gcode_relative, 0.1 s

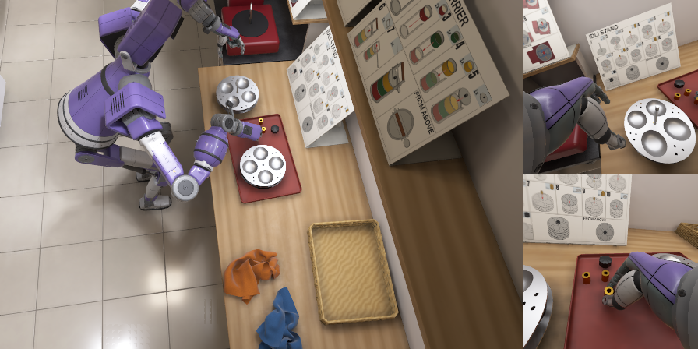R 522 -200 24, 19 39 -90, 90 -44 0, 6, tips 15 31 125, 16 59 126, 6 44 74, -10 40 66. L 484 93 184, 2 -28 -96, -100 -6 -1, 52, tips 15 -1 124, 15 -92 125, 6 -44 74, -10 -40 66. Base. Camera 245 -1101 1551, 16 41 -90, 97 -22 7

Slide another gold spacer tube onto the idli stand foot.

T1 G91 G1 X-0.2 Y0.2 Z1.0 A0.0 B0.0 C0.0 S0.0
